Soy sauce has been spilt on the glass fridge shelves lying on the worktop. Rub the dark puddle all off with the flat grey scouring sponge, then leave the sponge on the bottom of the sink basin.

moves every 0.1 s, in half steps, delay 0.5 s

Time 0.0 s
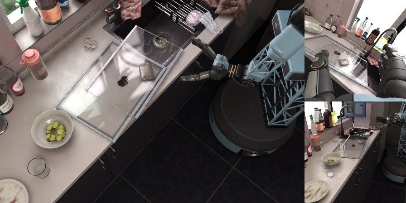C563 R552801455406508533527457586152t500408676i530590678m500590678r470590678e628681416

hold
R496500501493504501500
R486500502484510503500
R473500505468520506500
R463500509457528508500
R454500508447534512500
R453502509445536513500
R453502509444536514500
R454502508442536516500
R455502510443536517500
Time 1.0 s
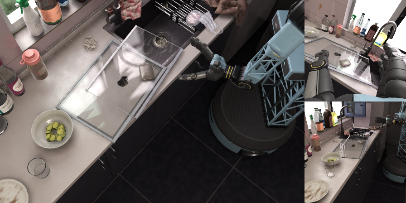C563 R548801456409510541536471589152t500408676i530590678m500590678r470590678e627680418

R454504511445536519500
R453504509446536520500
R454502511445536522500
R454502511446536523500
R455504512446536523500
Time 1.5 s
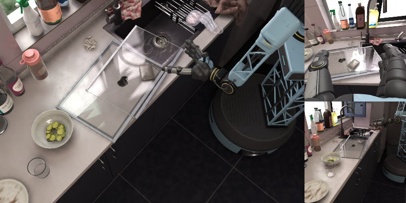C563 R537802458423524559564519575152t500408676i530590678m500590678r470590678e623675428

R454506511447536525500
R452506512447538525500
R454506514448538526500
R454506514451538526500
R454506514453538528500
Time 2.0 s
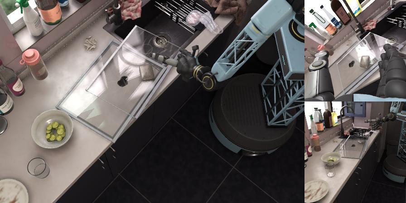C563 R526803461438540567574559533152t500408676i530590678m500590678r470590678e618673437

R452508512453540528500e476504537
R451510513454540529500e475506535
R451510513454542529500
R451508513455542531500
R451508513455542531500
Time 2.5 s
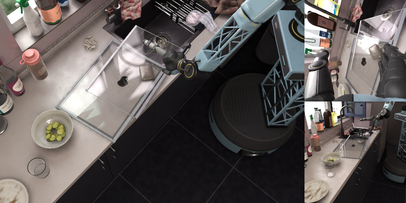C563 R514805464449557565559578478152t500408676i530590678m500590678r470590678e613672446

R451510516458542531500
R452510515460542530500
R459510511467536526500
R470508508474526519500
R483504504484514512500
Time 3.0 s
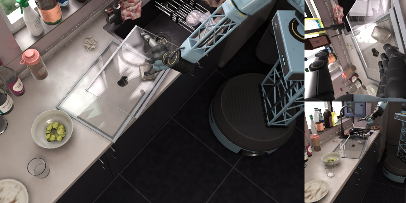C563 R502808467455569557521570432152t500408676i530590678m500590678r470590678e607674453

hold
hold
R500500500
hold
R498500501498502501500
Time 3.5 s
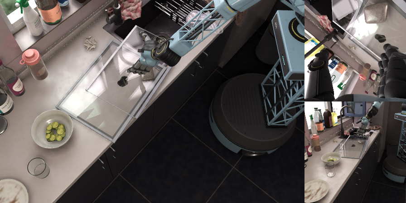C563 R492811469456575550483548414152t500408676i530590678m500590678r470590678e602677457

R490502504492510507500
R478504506485518513500
R465510509476530521500
R458512513470538526500
R451514513464542529500
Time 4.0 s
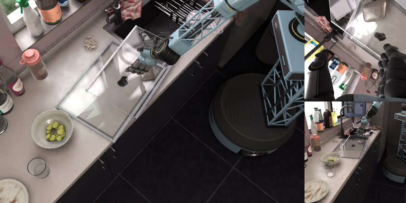C563 R491811470456575549482546413152t500408676i530590678m500590678r470590678e602677457

R446514515462544530500
R446514517462546533500
R446516515462546533500
R447516512462546533500
R446516515462544533500
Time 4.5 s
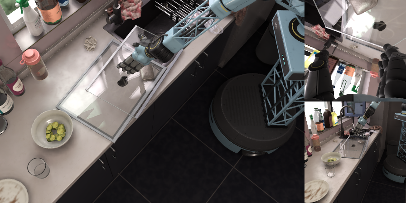C563 R484813471455577546456526414152t500408676i530590678m500590678r470590678e599680457

R445516516464544531500
R445518513464544531500
R444518514462546533500
R444518514462544533500
R444518514461544531500
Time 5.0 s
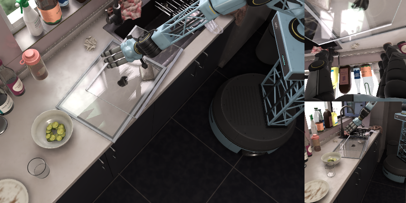C563 R470817475451578540423483438152t500408676i530590678m500590678r470590678e593687457

R442518516461544531500
R442520518459544533500
R444522514459542533500
R444522514459542533500
R439522515459542533500
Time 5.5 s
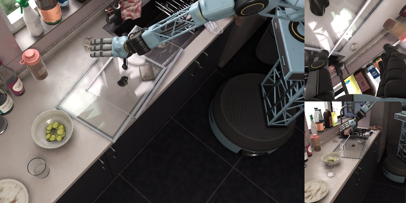C563 R456821479445576535417448483152t500408676i530590678m500590678r470590678e587697454

R439522515458540531500
R441522517457538532500
R441522517455538531500
R439526515454538532500
R439526515454536532500
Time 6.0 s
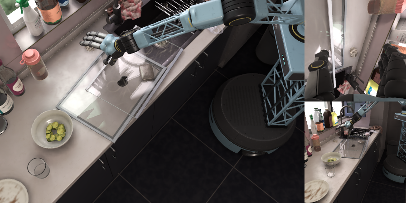C563 R441826482438572532437431535152t500408676i530590678m500590678r470590678e581710453

R441528517452534531500
R439530515454530529500
R439538515458526525500
R447552506475516517500
R457560503488506508500
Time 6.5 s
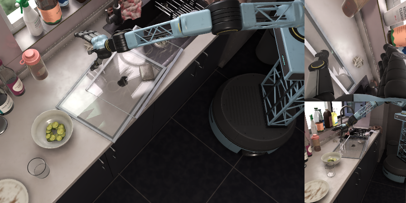C563 R426832486431566528475441577152t500408676i530590678m500590678r470590678e574726454

R469556498
R476542500
R487522498501496502500
hold
R500500503
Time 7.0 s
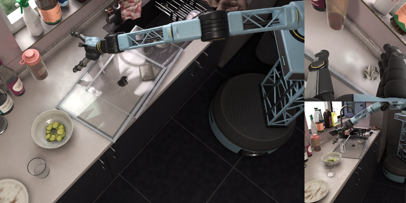C563 R411842489424561524504467594152t500408676i530590678m500590678r470590678e568747460

R501500502500500500500
hold
R500502500
R500506500
R500510500
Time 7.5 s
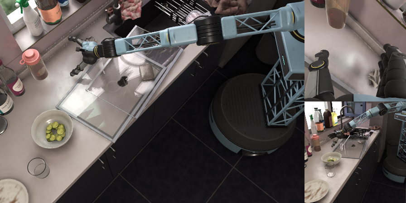C563 R407849489423560523503467595152t500408676i530590678m500590678r470590678e566761466

R500512500
R499510498
R500512500
R500510500
R500510500
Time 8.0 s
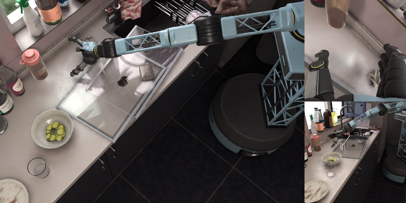C563 R407850489423560523503467595152t500408676i530590678m500590678r470590678e566762466

R500510500
R500512500
R500510500
R500498500
R500498500
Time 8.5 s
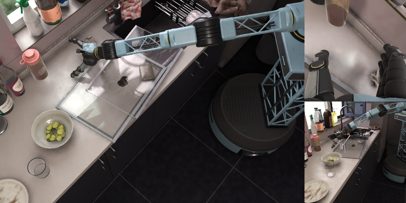C563 R407853489423560523503467595152t500408676i530590678m500590678r470590678e566764466

hold
hold
hold
hold
R509500495
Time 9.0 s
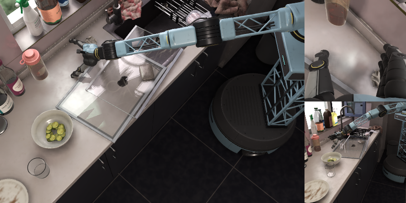C563 R407854489423560522503468595152t500408676i530590678m500590678r470590678e566766467

R516500488
R526500481
R530500474499498498500
R535500461
R540500455499496498500
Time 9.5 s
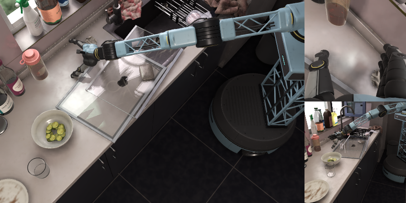C563 R407854489423560523503468595152t500408676i530590678m500590678r470590678e566766467

R548506443499494498500
R554512437499492496500t500490496
R556514436500492494500t500490496
R547510441500494494500t500493497
R530510440502494496500
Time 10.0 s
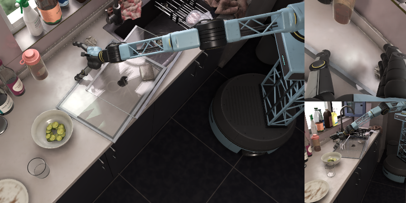C563 R413853483423560522503469595152t500414678i530590678m500590678r470590678e568758458

R507510438t500495497
R485508434503496497500
R474508430
R468508427t500496498
R471508424t500498499
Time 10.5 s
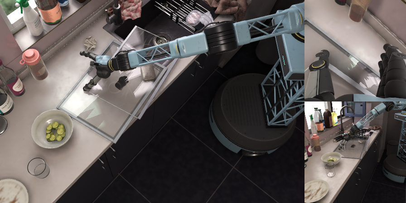C563 R425854468423561516498473596152t500408677i530590678m500590678r470590678e573746445

R473506423
R474506424t500499500
R484506427t500500501
R495508427
R510508426503498500500t500501501
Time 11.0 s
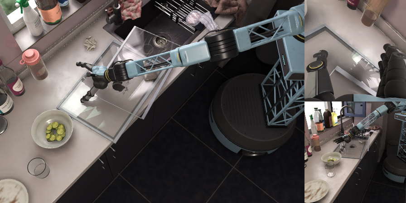C563 R421854451423562514496473596152t500405674i530590678m500590678r470590678e575752440

R518508426502498499500t500501501
R523508422502498499500t500498499
R525510415500496497500t500492496
R531508420500494497500t500492495
R539510432502494496500t500491495
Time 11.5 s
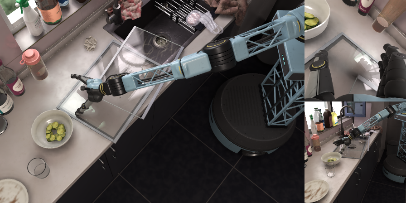C563 R417854433423562514496473596152t500405675i530590678m500590678r470590678e576765437

R549508437500494494500t500491495
R555510439500494494500t500490495
R561510442500494494500t500487494e533456453
R564510445500494494500t500484493e533452458
R565512449499492493500t500481492
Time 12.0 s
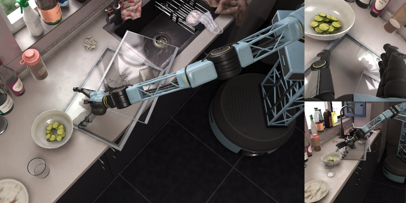C563 R423854415424564510492475597152t500411678i530590678m500590678r470590678e580765429

R563512454498492494500t500479491
R557512459499490496500t500479490
R546510468502492496500t500480490
R533506480503494497500t500484492
R524506488503496497500t500489494
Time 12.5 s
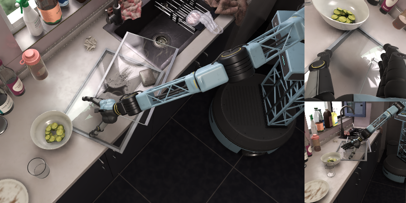C563 R437855404426567505487478597151t500416679i530590678m500590678r470590678e587753418

R512506490502498499500t500493496
Rt500497498
Rt500499500
Rt500501501
Rt500503502
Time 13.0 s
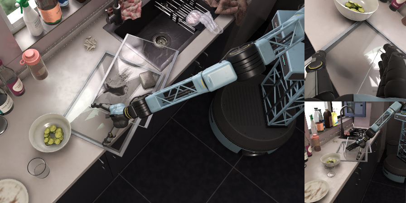C563 R449856397427569499479480596152t500399672i530590678m500590678r470590678e592741414

R500494497505502496500t500504502
R502478496509502489500t500505502
R503468485514504485500t500506502
R507468465514504485500t500505502
R510480447514504485500
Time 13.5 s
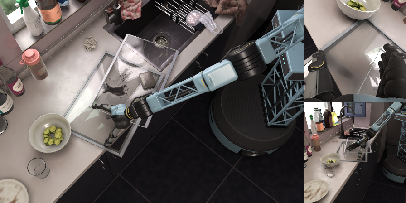C563 R450856396428569498478480595152t500399672i530590678m500590678r470590678e593740414

R508486435514504488500
R506494437511504491500
R507506438509502492500
R506520455508502493500
R503532479
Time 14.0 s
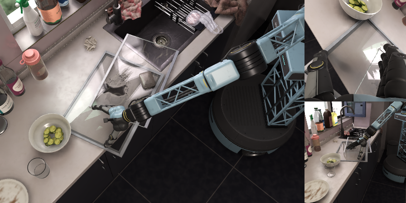C563 R452851391435576505478474594152t500406675i530590678m500590678r470590678e593739414

R504534505
R510524521
R516512528
R517506532
R517502532
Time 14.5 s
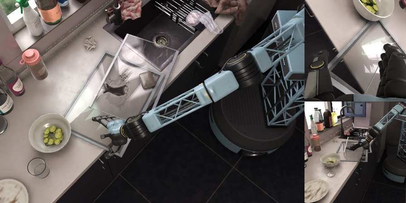C563 R453852378441580514478468592152t500407676i530590678m500590678r470590678e593752411

R517502535
R516502534t500504502
Rt500507503
Rt500510505
R504500517t500512506
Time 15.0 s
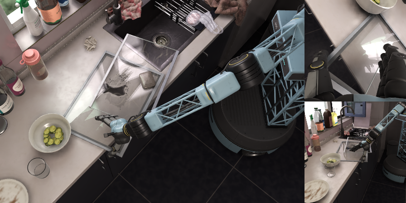C563 R456857382441579513478469592152t500405675i530590678m500590678r470590678e594751410

Rt500514507
R502502514t500516508
R500500500t500518508
R495494485t500519508
R493480477t500518508
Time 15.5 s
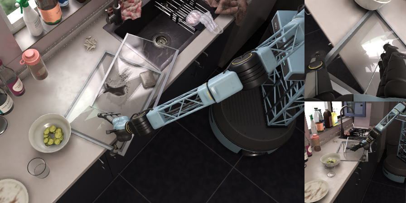C563 R458857385441579514481470593152t500399672i530590678m500590678r470590678e596747408

R490464477t500514506
R490444485500496500500t500508503
R487436503497494500500t500495498
R475448538492488499500t500490496
R461468574486482499500t500490496
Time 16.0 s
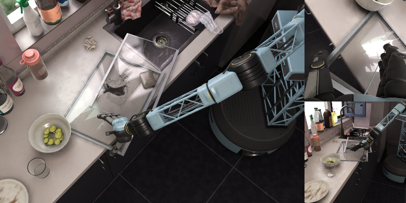C563 R457856383441580514480469593152t500409677i530590678m500590678r470590678e596748408

R449490594482478497500
R448496593480476499500t500497498e433448616
R451500587480478499500t500498499e436466622
R454502585482480500500e438478627
R456502583482480497500e438492636
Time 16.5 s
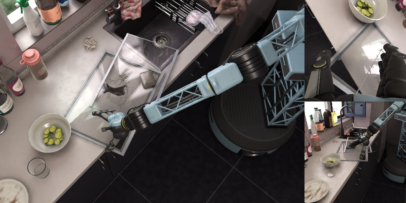C563 R453844385440580508474471592152t500412678i530590678m500590678r470590678e594740412

R456502583482480497500e443504639
R456500580482480500500e447516638
R456502583482478500500e454532633
R448502593477476498500e456558633
R445508595477476498500
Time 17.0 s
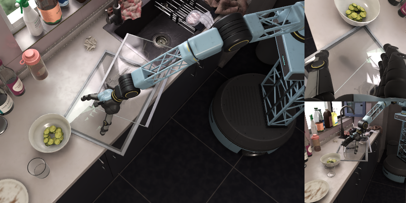C563 R442843406442580485457485589152t500407676i530590678m500590678r470590678e580729439

R448520587480478499500
R463532567486484499500
R477542541
R487538519496498501500
R495522507
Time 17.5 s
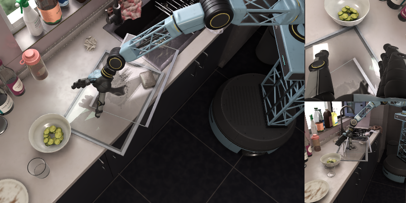C563 R430843426447577463441498581152t500407676i530590678m500590678r470590678e568734470

R500508503
hold
hold
hold
R500500500
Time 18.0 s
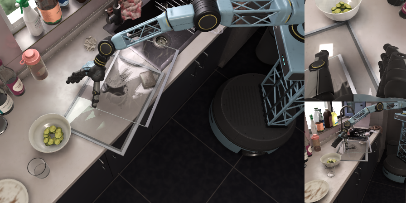C563 R423851438452574453434505575152t500407676i530590678m500590678r470590678e563756485

R502500499
R503504497
R507506496
R507508496
R504510499
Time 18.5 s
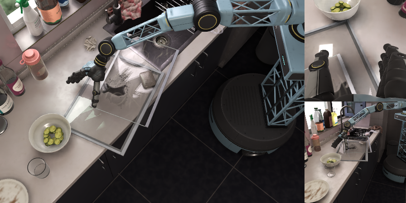C563 R423852438451573453434505575152t500407676i530590678m500590678r470590678e563757485

R500512500
R500512500
R500512500
R500512500
R500512500
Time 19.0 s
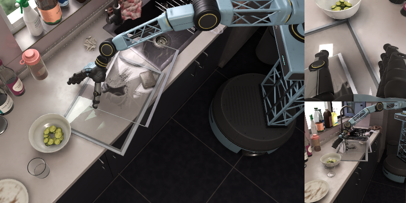C563 R424853437451573453434505575152t500407676i530590678m500590678r470590678e563756486

R500500500
hold
hold
hold
hold
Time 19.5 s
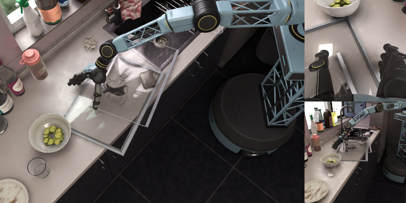C563 R424856437451573453434504575152t500407676i530590678m500590678r470590678e563759485

hold
R509500498
R519500494
R529500488497500500500
R535500486
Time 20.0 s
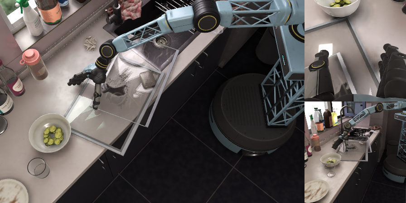C563 R424856437451574453434505575152t500407676i530590678m500590678r470591678e563759485

R540502482
R544502480
R550502478r500491504
R551500477r500486506
R544500480r500483507
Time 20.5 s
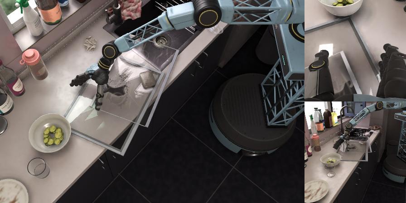C563 R428856436451573452434505575152t500407676i530590678m500590678r470592678e563753487

R532500485r500480508
R521502490r500479509
Rr500478509
Rr500478508
Rr500477508
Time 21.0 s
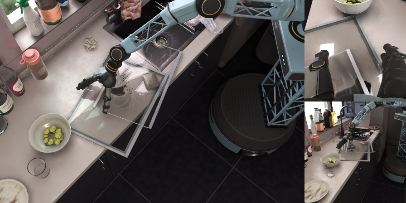C563 R437855431451572451433504574152t500407676i530590678m500590678r470602673e564742491

Rr500478507
Rr500478507
hold
R506504495
Rr500481506
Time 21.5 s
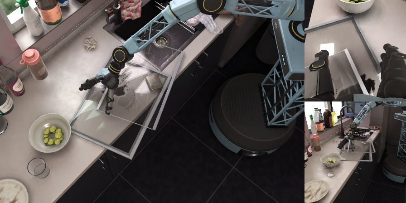C563 R440855430451573452433504574152t500407676i530590678m500590678r470595676e565739492

hold
hold
Rr500485505
R503506495
Rr500488504
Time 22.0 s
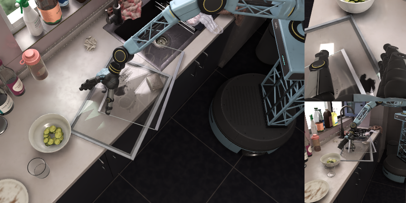C563 R440855430451573453434503575152t500407676i530590678m500590678r470589678e565738492

Rr500490503
Rr500491503
Rr500492503
Rr500494502
Rr500495502
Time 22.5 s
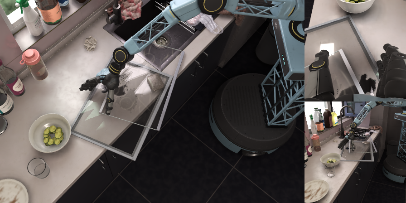C563 R440855430451573453434504575152t500407676i530590678m500590678r470585680e565738491

R506508498r500496501
R512512495r500497501
R521512490r500497501
R531512484r500496501
R540512479r500494502
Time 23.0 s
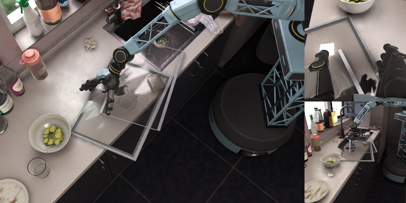C563 R441855430451573453434504575152t500407676i530590678m500590678r470585680e565738491

R546510474
R549508474r500485506
R550506472r500481508
R550508472r500478508
R549508474r500476509
